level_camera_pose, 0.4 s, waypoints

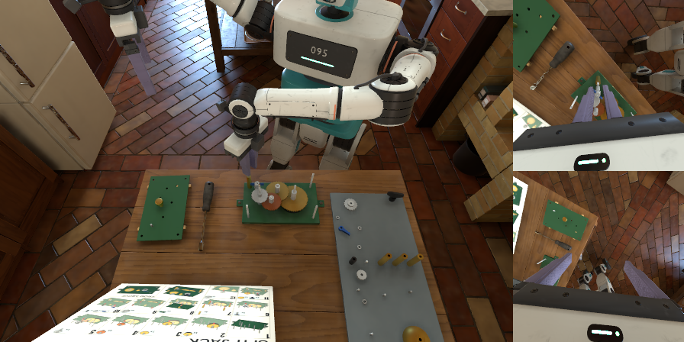R -303 455 625, 0 100 0, -30 0 95, 128. L -42 680 472, 0 100 0, 58 0 81, 22. Base. Camera 812, -3 83 56, 100 3 0
R424614406500600500470500595128 L489670368500600500558500581022 B500500500

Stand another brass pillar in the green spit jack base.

L505660357500600500558500581028
